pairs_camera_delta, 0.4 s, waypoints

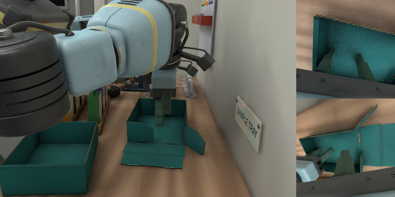R 42 22 672, 6 79 60, -9 61 -79, 0. L 33 53 818, -1 96 27, -12 26 -96, 50. Base. Camera 1124, 2 -96 -27

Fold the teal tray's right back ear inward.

R: position x=+75 y=+16 z=-42 rotation rx=-1.2 ry=+4.4 rz=-8.8 grip=+1 | L: position x=+0 y=+17 z=+6 rotation rx=+0.0 ry=-0.1 rz=+0.2 grip=+1 | base forward=+0 left=+0 turn_left=+0.0
